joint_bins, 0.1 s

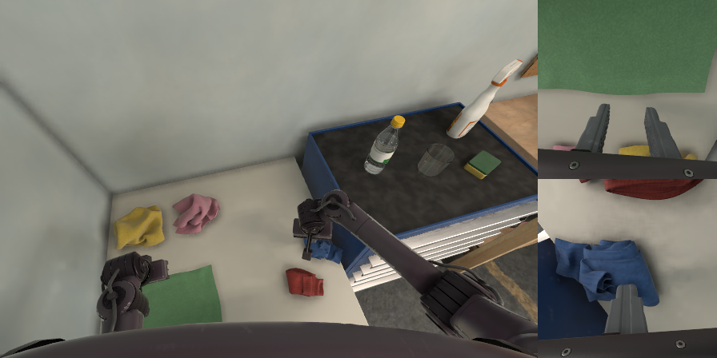R joints 22 20 -46 72 -56 -67 103, 446 -146 855, 10 -17 -98, 16 98 -15, 0. L joints -28 -10 19 109 0 -68 -6, 318 327 884, 19 9 -98, -26 97 4, 38. Torso joints 942. Base. Head 0 54. Camera 127 0 1643, 58 0 -81, 0 -100 0

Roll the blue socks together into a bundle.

129 129 124 124 135 134 124 1 128 128 128 128 128 128 128 87 128 128 128 128 128 128
